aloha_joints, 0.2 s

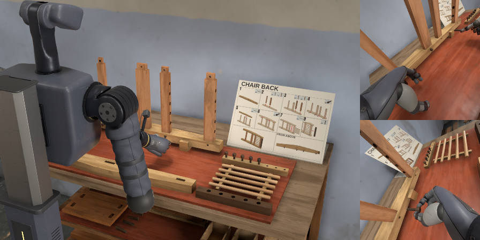R joints -2 12 -32 117 -37 -76 147, 511 -151 92, 85 30 -44, 16 -93 -33, 2, tips 15 36 124, 16 60 125, 7 45 63, -10 42 56, -22 42 51. L joints 76 63 -105 112 61 -29 41, 485 193 91, -11 -23 -97, -91 42 0, 55, tips 15 -12 125, 23 -81 126, 6 -82 126, -10 -41 66, -21 -39 60. Torso joints 686. Base. Camera -985 -917 1000, 82 38 -43, 41 -91 -1
[1.333, 1.098, -1.838, 1.946, 1.071, -0.500, 0.720, 0.57, 0.015, -0.012, 0.125, 0.023, -0.081, 0.126, 0.006, -0.082, 0.126, -0.010, -0.041, 0.066, -0.021, -0.039, 0.060, -0.029, 0.213, -0.563, 2.034, -0.653, -1.329, 2.563, 0.02, 0.015, 0.036, 0.124, 0.016, 0.060, 0.125, 0.007, 0.045, 0.063, -0.010, 0.042, 0.056, -0.022, 0.042, 0.051, 0.686, 0.000, 0.000, 0.000]

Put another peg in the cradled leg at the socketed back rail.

[1.332, 1.098, -1.839, 1.946, 1.071, -0.499, 0.720, 0.57, 0.015, -0.012, 0.125, 0.023, -0.081, 0.126, 0.006, -0.081, 0.126, -0.010, -0.041, 0.066, -0.021, -0.039, 0.060, -0.003, 0.080, -0.565, 1.979, -0.669, -1.401, 2.626, 0.00, 0.016, 0.047, 0.121, 0.018, 0.050, 0.122, 0.007, 0.045, 0.063, -0.010, 0.041, 0.057, -0.021, 0.041, 0.051, 0.686, 0.000, 0.000, 0.000]
